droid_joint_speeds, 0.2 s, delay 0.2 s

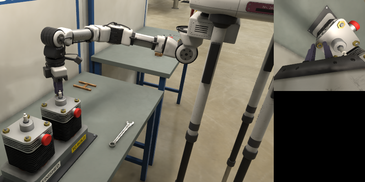R joints -11 97 -83 74 -85 98 -150, 649 451 223, -1 0 -100, -82 57 1, 26. Torso joints 667. Base. Camera 100 1104 695, 28 -83 -48, -93 -36 8

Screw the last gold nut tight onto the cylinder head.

[0.00, 0.00, 0.00, 0.00, 0.00, 0.00, 0.00, 1.00, 0.000, 0.000, 0.000, 0.00]
